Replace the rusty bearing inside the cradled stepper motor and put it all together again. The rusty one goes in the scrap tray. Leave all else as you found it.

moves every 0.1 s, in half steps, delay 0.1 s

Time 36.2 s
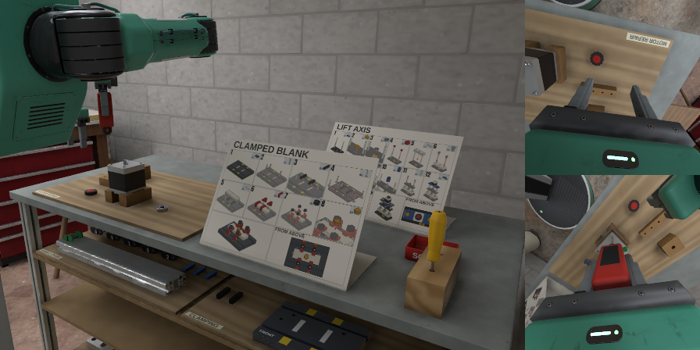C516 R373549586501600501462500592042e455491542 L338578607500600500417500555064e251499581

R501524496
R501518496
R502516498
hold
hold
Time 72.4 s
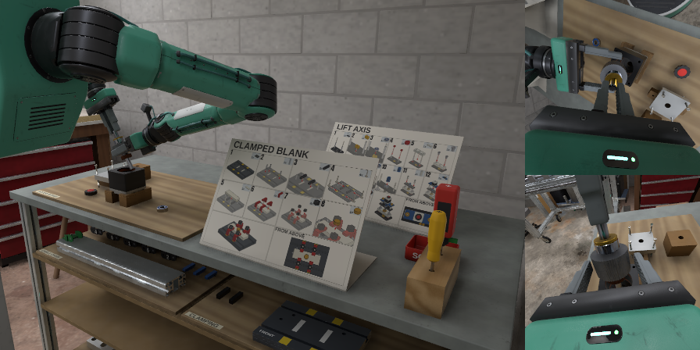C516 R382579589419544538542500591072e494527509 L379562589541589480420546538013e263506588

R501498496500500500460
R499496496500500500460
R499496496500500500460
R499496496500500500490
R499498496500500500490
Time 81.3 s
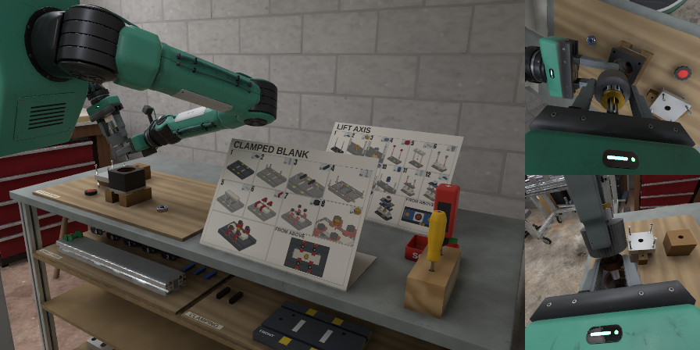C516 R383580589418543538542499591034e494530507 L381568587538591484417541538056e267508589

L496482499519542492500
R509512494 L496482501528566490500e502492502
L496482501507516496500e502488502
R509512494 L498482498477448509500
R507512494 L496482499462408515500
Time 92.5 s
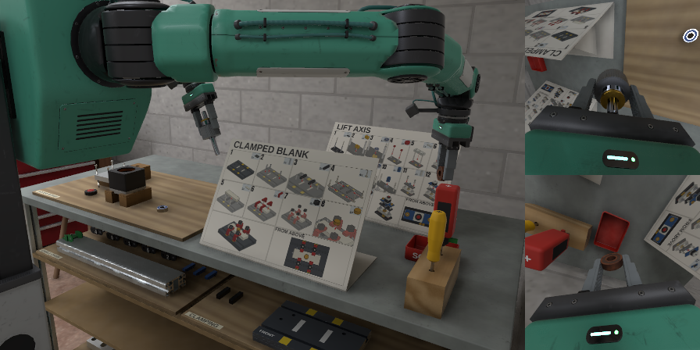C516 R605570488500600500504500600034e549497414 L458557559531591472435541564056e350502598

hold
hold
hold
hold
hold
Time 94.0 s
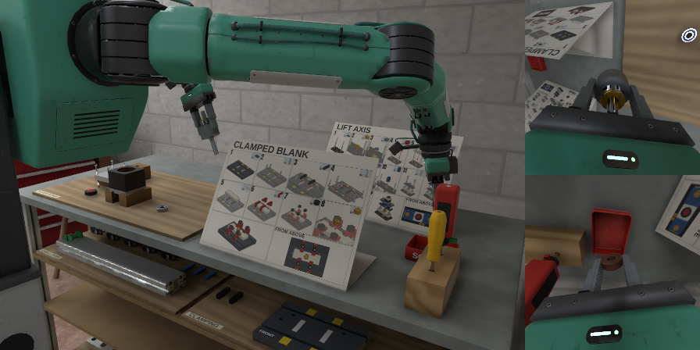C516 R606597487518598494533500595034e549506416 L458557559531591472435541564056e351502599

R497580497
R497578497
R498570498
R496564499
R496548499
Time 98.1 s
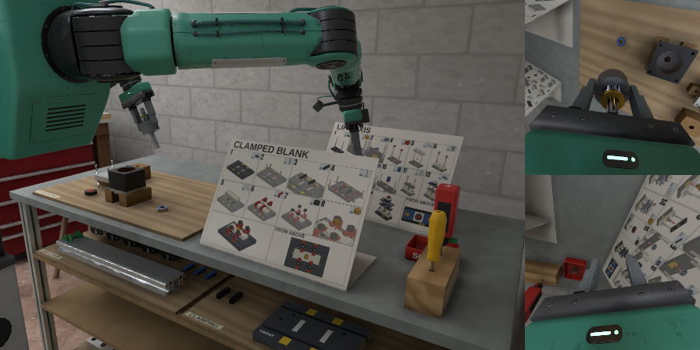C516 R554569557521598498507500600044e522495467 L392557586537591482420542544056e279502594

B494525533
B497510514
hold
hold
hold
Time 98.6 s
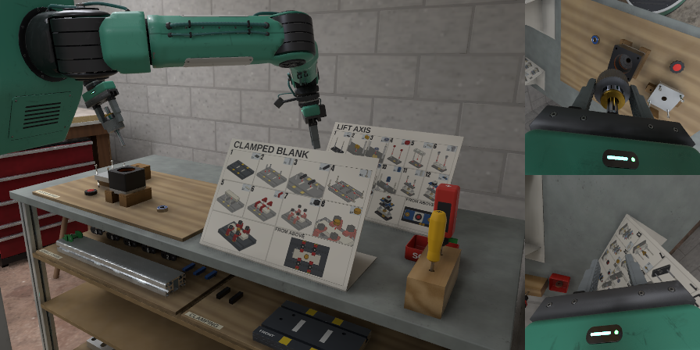C516 R543571568520598499501500600044e514495478 L380557588538591484418541539056e265502591

hold
hold
hold
hold
hold
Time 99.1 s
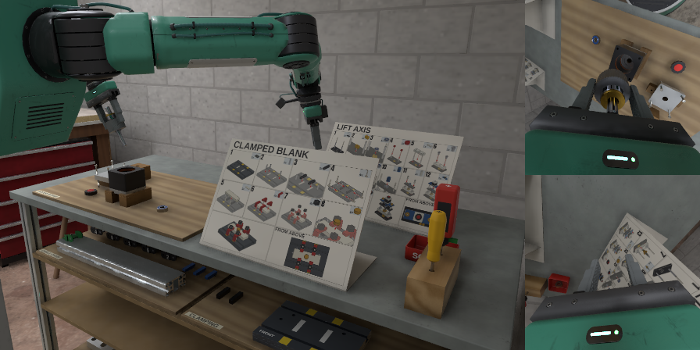C516 R542570569520598500501500600044e514495478 L379557589538591484418541539056e265502590

R511488475500512502500 L515500486503502505500
R518476453500524502500 L529508473505504511500
R525468437500532502500 L548516459508508519500
R530466430500534502500 L562522449510510525500
R533464427501538504500 L573526443512510528500
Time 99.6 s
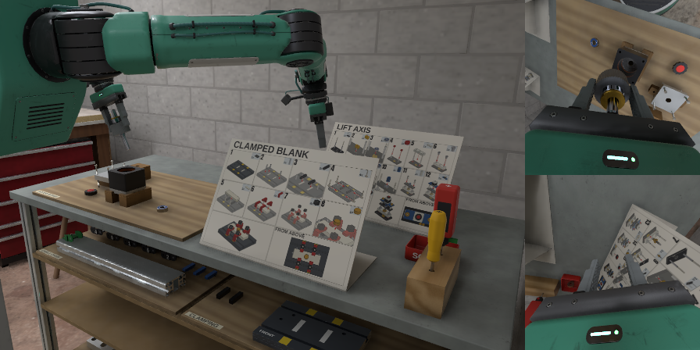C516 R547566559518598496519500598044e516493469 L387561583527595487416530544056e282501596

R531464428501538504500 L575528440515510530500e657484516
R529464428501538504500e505490456 L571532443514512528500e654490503
R527464428501536504500 L562538449513510524500e639504492
R526460431500536502500 L543556464509508514500e600520488
R526462431500538502500 L521580477504504509500e567542487
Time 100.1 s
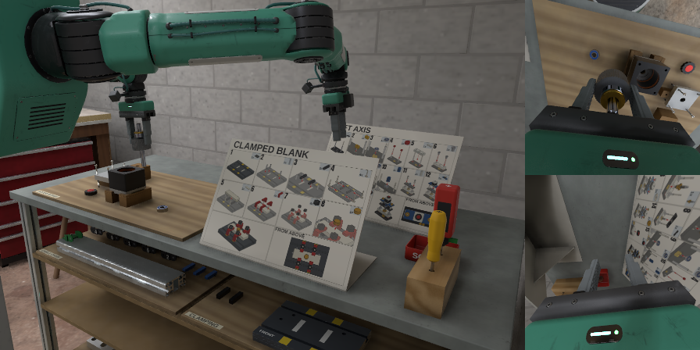C516 R556557540513599493551500586044e518490454 L406571569501600497416503554056e318501597

R527464428500538502500 L502592491501502504500e533552491
R528462432502536502500 L498586498e515548493
R529470428502538502500 L494570499
R530476430502538502500 L495544497
R529482428500538502500 L495520497
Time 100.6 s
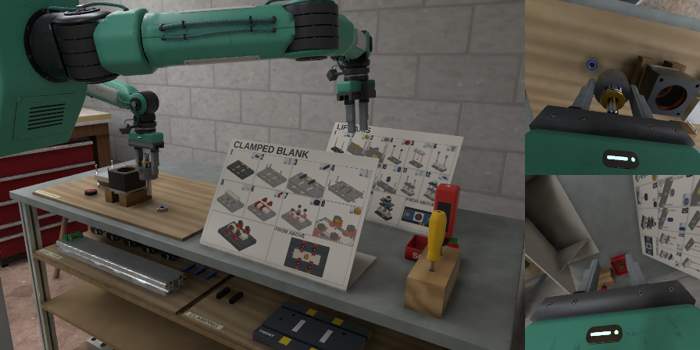C516 R564549522508599491577500563044e518491441 L408594568499600498417500555056e323512595

R530486430502536502500
R528490432502536502500
R528494430502538502500
R528502430502538502500
R530508430504536501500
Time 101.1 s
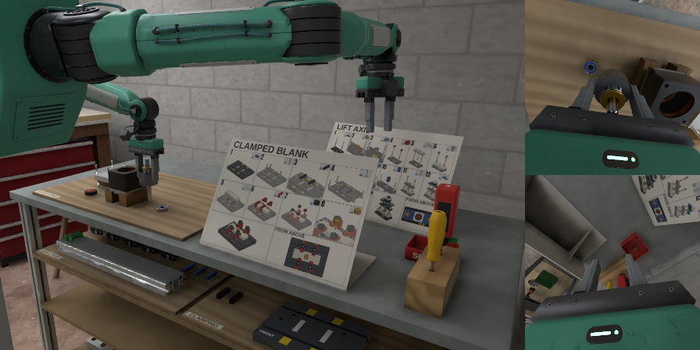C516 R574548502502600492595500530044e516493431 L408596568499600498417500555056e323513595

R530512430504536499500
R530516432502538500500
R528518432502538500500
R528520432504536499500
R530520430504536499500
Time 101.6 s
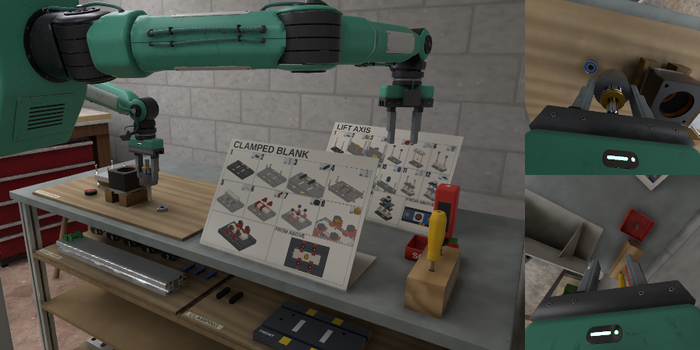C516 R582552486500600495600500500044e514496422 L408596568499600498417500555056e323513595

R530520430504538499500
R530520430502538500500
R530520430502536498500
R530520432503536497500
R528520432503538497500
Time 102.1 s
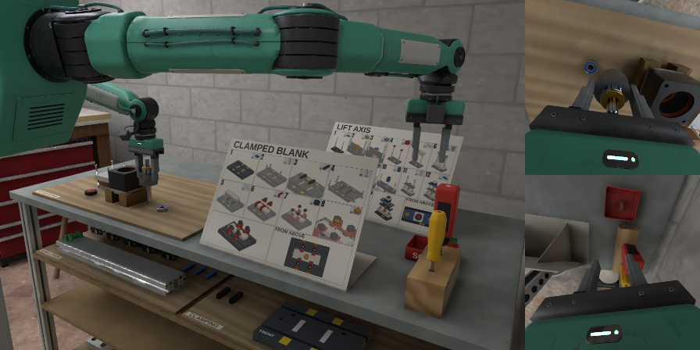C516 R591559468499600498594500466044e513498417 L408596568499600498417500555056e323513595

R526516441502532498500
R520512451502526498500
R510506471502516498500
hold
R496496499500500500500
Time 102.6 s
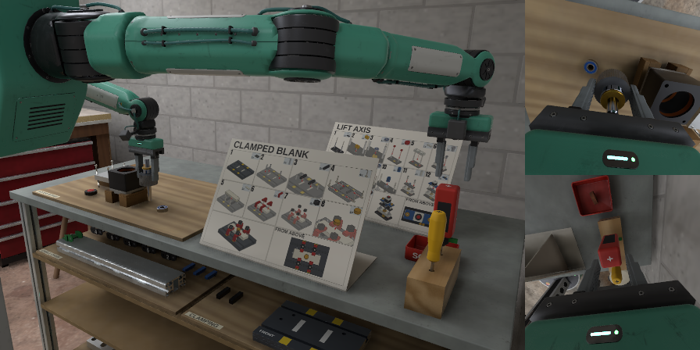C516 R597563457500600500584500445044e512498416 L408596568499600498417500555056e322513595

hold
hold
hold
hold
R494496501
R494494501 L496492501
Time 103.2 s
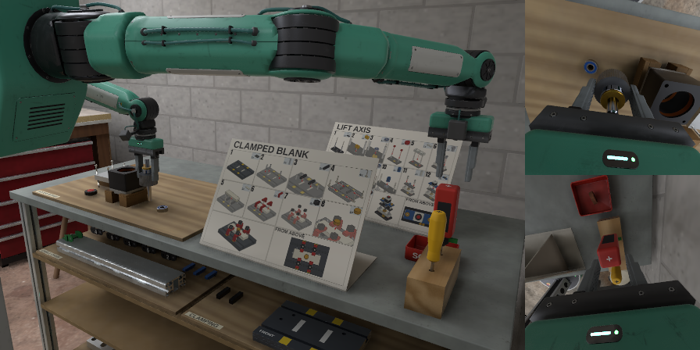C516 R597563457500600500584500446044e512498416 L408596568499600498417500555056e322513595

hold
R496496499
hold
hold
L513494487
L529496475
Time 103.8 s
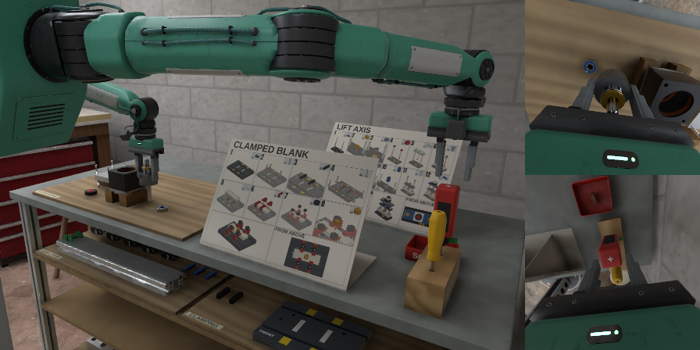C516 R597563457500600500584500446044e512498416 L409596567499600498417500555056e323513595

L544496466
L549498464
L537502473
L517508484500500500500
L503516493
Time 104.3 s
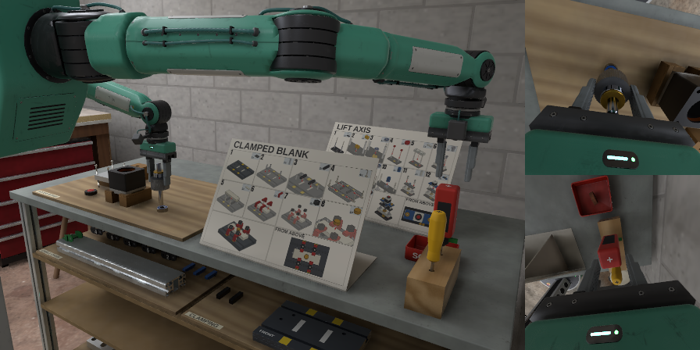C516 R597563457500600500584500446044e512498416 L419599560498600498417500555056e335516591

L498522498
L496526499
L496528499
L496524499
hold
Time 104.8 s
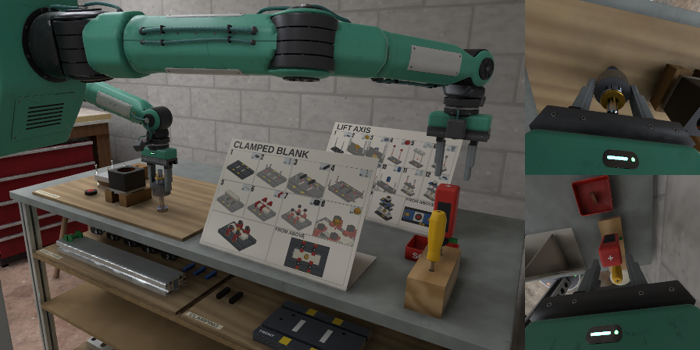C516 R597563457500600500584500446044e512498416 L419602560499600499417500555056e336519590

hold
hold
L496500499
L496476499
L496438501
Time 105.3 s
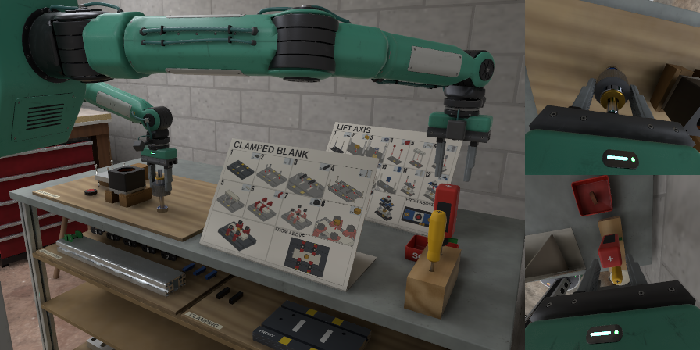C516 R597563457500600500584500446044e513498416 L419602560498600498417500555056e335518591

L497404505
L492406520
L489424541
L486450575
L480476595
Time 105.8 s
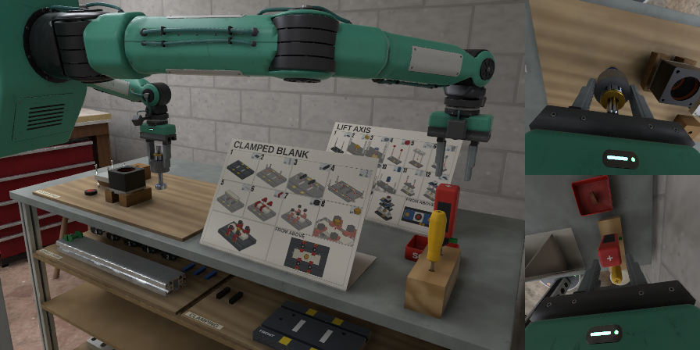C516 R597563457500600500584500446044e512498416 L418583569499600498417500555056e330507594

L476490604
L473492600502500500500
L466492598
L462494597
L456496596
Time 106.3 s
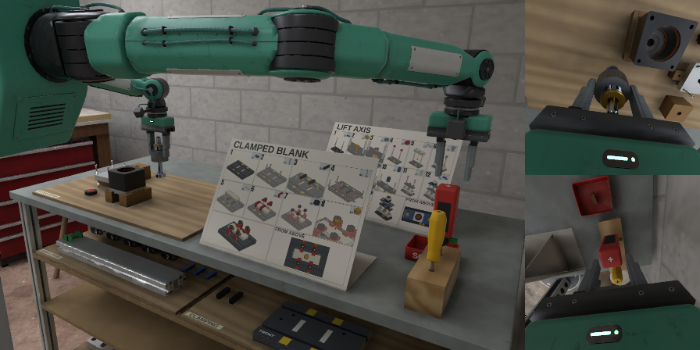C516 R597563457500600500584500446044e512498416 L410583596499600498417500555056e319507596

L451498595
L447498592
L446498590
L446496590
L448496587
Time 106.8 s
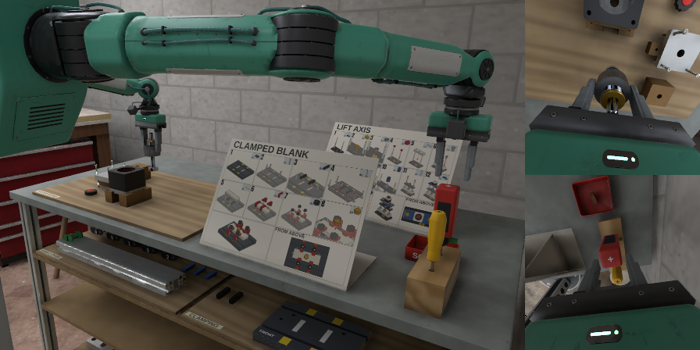C516 R597563457500600500584500446044e512498416 L398584621499600498417500555056e310507597

L450496587
L453496582
L462494562
L473494543
L486492520500500502500
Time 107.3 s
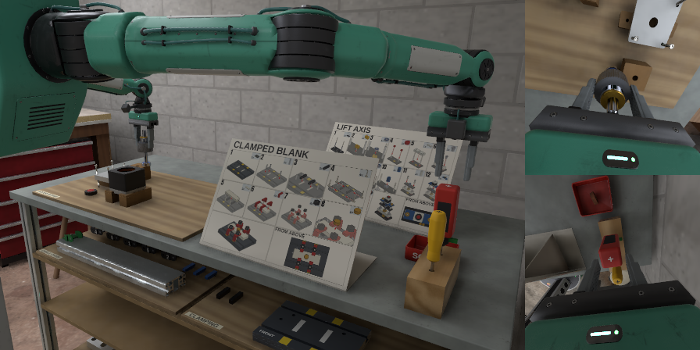C516 R597563457500600500584500446044e512498416 L387585641499600498417500555056e307509597

hold
hold
hold
hold
R496496499500500500530 L480494511
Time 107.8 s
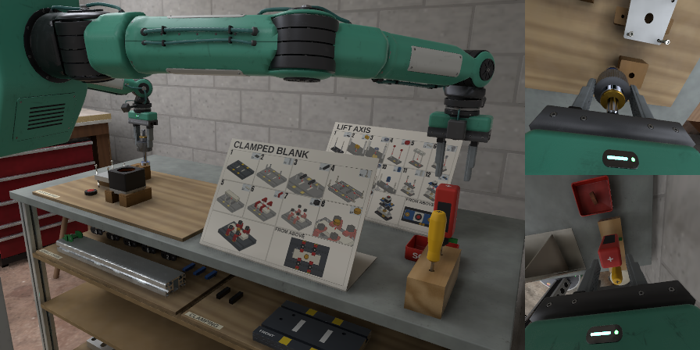C516 R597563457500600500584500446044e512498416 L387585641498600498417499555056e308509597

R495500497 L464496522
R491518498 L452498531
R487536499 L450500534
R491550498 L464506522
R495554497500502500500 L483512508
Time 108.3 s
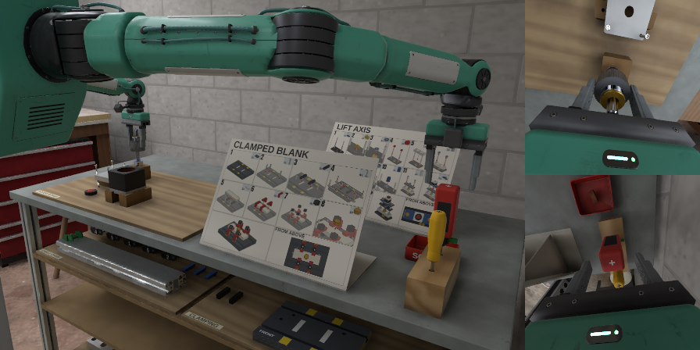C516 R596570457500600500584500446074e513499416 L377587649498600498417500555056e303510597

R497556497 L494520499500500500500
R497554497 L498522498
R496548499 L498536498
R497540503 L496552499
R497522503 L496554499
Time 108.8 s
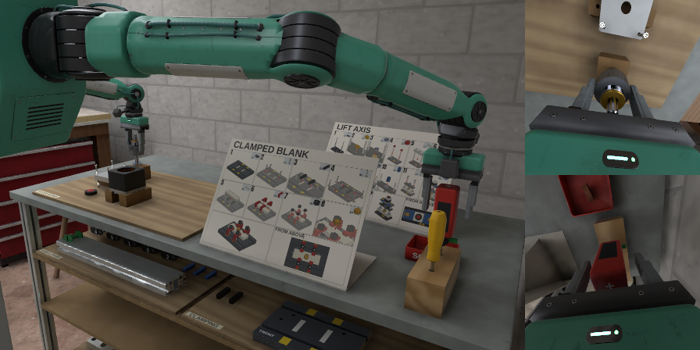C516 R596584457500600500583500445074e514500421 L377593649498600498417499555056e304513597

L495548497
R498496498 L495544497
L497542497
L495536497
L495534497
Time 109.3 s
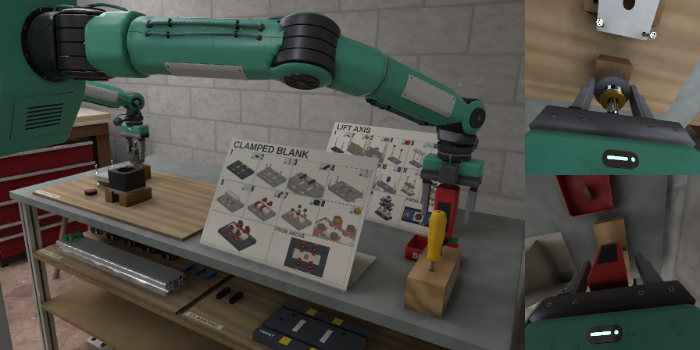C516 R596585456500600500584500445074e514500421 L377598649499600499416500555056e306517596

L497520497e506504499
L497506497e504496501
L497502497e504498501
Le504502499
hold
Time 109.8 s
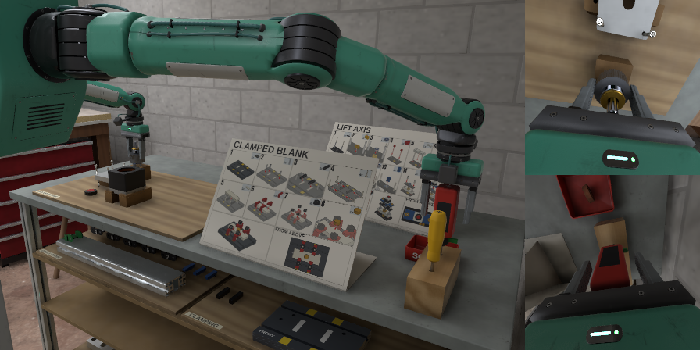C516 R596586457500600500584500445074e514501421 L377598650499600498417500555056e306516597

hold
R496498499500500500460 L497508497500500500510
R496498501500500500460
R496496501500500500467
R496496499
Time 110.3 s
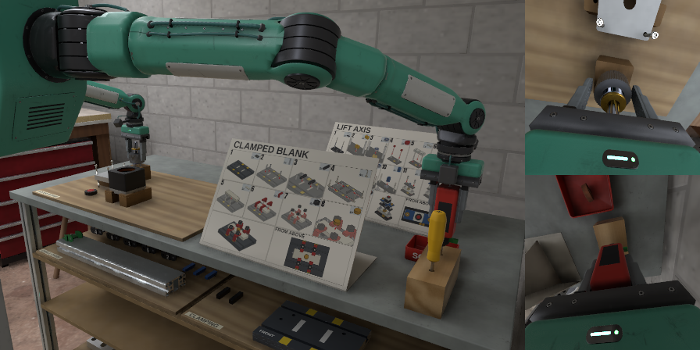C516 R596586457500600499584500445042e514500421 L377600649499600498417500555066e306516596

R496496499
L495498497
L496494499
L498472498
R496492499 L498450500
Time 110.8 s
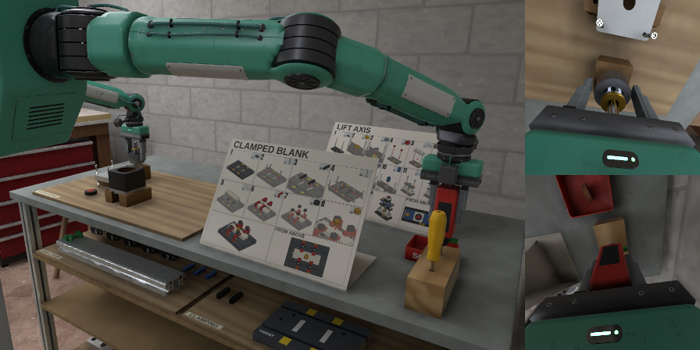C516 R596586457500600499584500445042e514500421 L377598649499600498417500555066e305515597

R496478499 L498440498
R496462499 L498446498
R496466499 L498466498
R496482499 L496488499
L496498499
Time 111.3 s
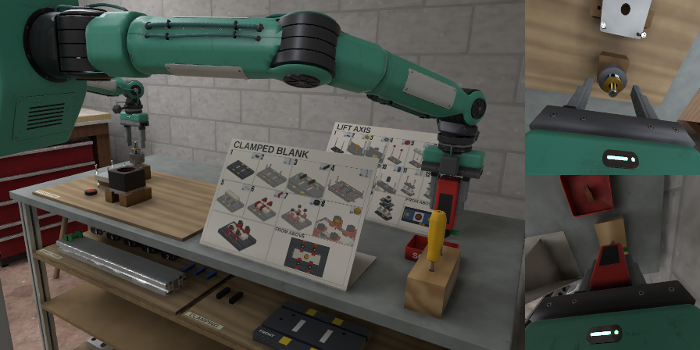C516 R596581457500600500583500445042e513500419 L377587649498600498417500555066e303510597

hold
hold
hold
hold
L496500499
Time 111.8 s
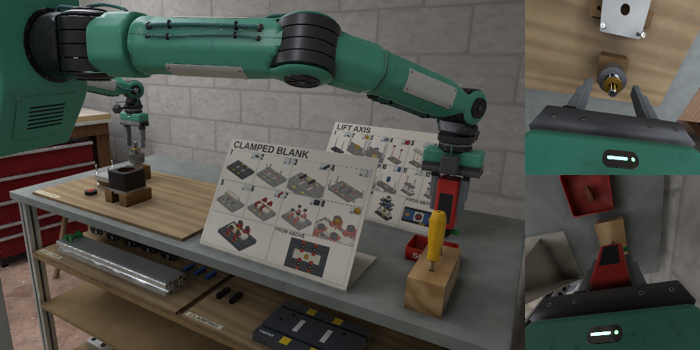C516 R596581457500600500583500445042e513500419 L377587649498600498417500555066e303510597

hold
hold
hold
R496462501 L496498499500500500460
R496428501502500500500 L496498499500500500460
R492400500502498500500 L496498499500500500460
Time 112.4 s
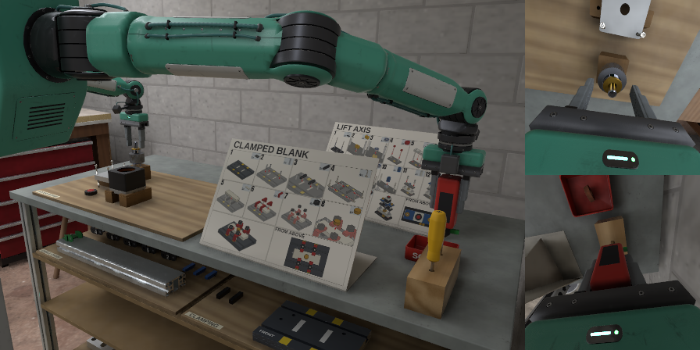C516 R596574457499600500583500445042e513499417 L377587649498600498417499555030e303510597

R483390496503498497500 L495498497500500500470
R459396489505494497500
R433414482507488496500 L498494498
R411432479507484494500e449520411 L498478498
R399444477509484494500e443530410 L498456498
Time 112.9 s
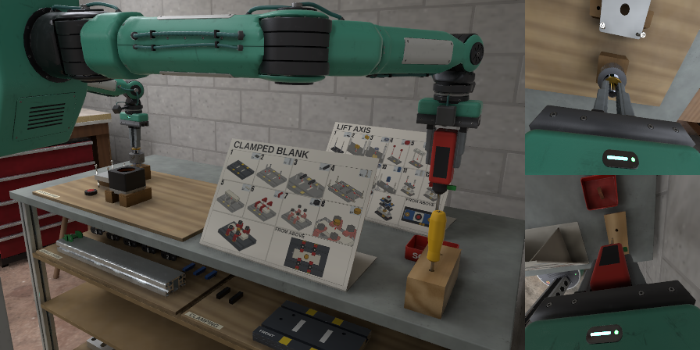C516 R586552455502600504587500450042e504500398 L377587649498600498417500555013e303510597

R392452477511484495500 L498432498
R392454473512482497500 L498414498502500498500
R392454473512482497500 L497404497
R394454476512482497500e438524440 L500406490
R393454479514482497500e437528446 L503424469
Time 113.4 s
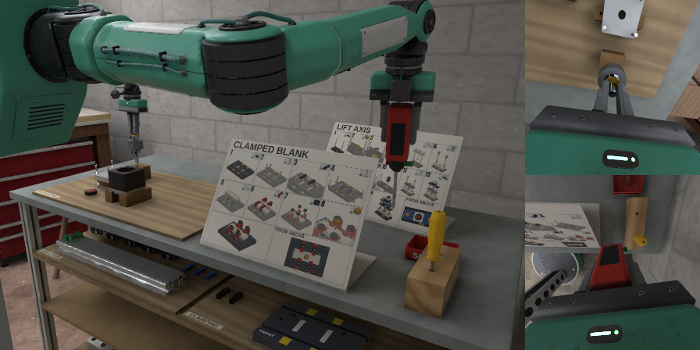C516 R559540448506599514593499464042e486507377 L376570649499600498417500555013e299500598

R390456483514482497500e439528454 L506446445
R386462495514480497500e442528462 L507470421
R388468511516476497500e451528472 L509484404502500498500
R388478533518474498500e458530479 L512490397
R390488551520472500500e471528490 L513488395
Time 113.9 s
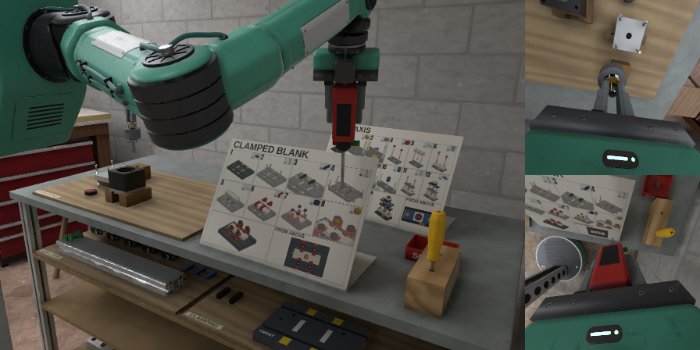C516 R531531447506596528598499482042e470516366 L379561631499600499417500555013e291496597

R403500569518472500500e487528499 L513490395
R411508581521472502500e502522508 L513490393
R417512588521472502500e511518512 L513490395502500498500
R418514590519472502500e520516516 L512490397
R418514594519472504500e529514520 L511490401
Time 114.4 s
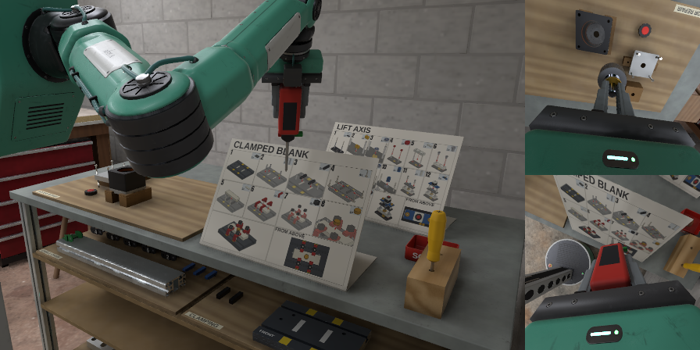C516 R508532467498590544600499506042e470522367 L383560603500600500417500555013e290494597

R420516592519474504500e531510522 L510494414
R420516593522474505500e537502527 L508506435
R420514592520474506500e543496529 L503524460
R420514592520474506500e551492536 L498546484
R421512587518474506500e556486541 L497560495
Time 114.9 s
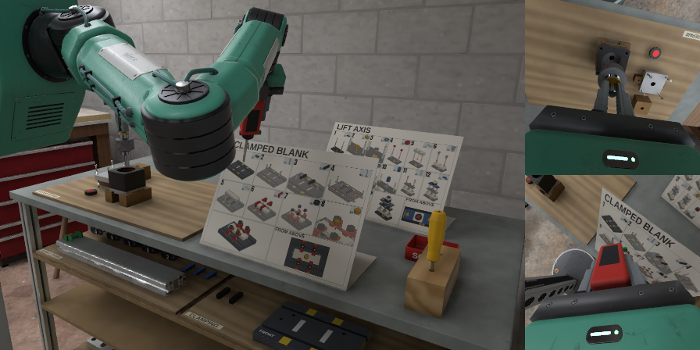C516 R488537491483581556596500529042e479523374 L385564586500600500417500555013e293497598

R430510573516478507500e550486540 L496556499
R448506552511484506500 L496538499
R469502527507490505500 L497516497
hold
hold
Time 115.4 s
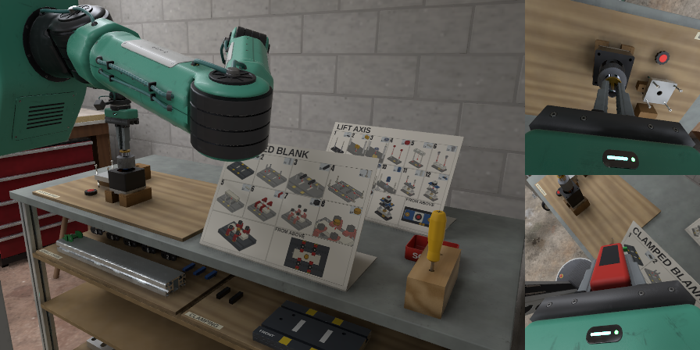C516 R475540505471575560590500543042e487520380 L385576586500600500417500555013e294502598

hold
hold
hold
R498498498 L496492501
R498498498
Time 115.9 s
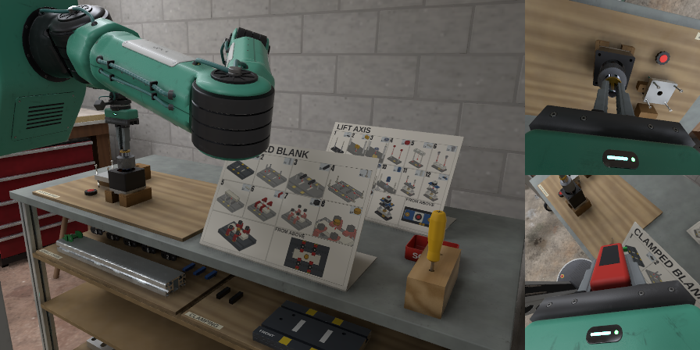C516 R475540505471574560590500543042e487520381 L385576586500600500417500555013e294502598

L498492498
R495498497
hold
hold
L496494499498500500500
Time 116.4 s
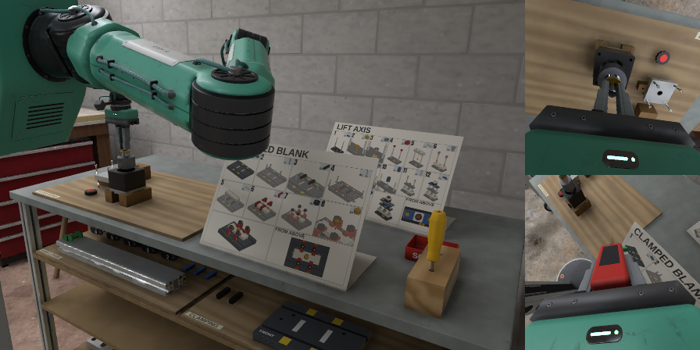C516 R475540505471574560590500543042e487520380 L385576586500600499417500555013e294502598

L496496499497500503500
L497496497497500503500
L497494497
hold
hold
hold
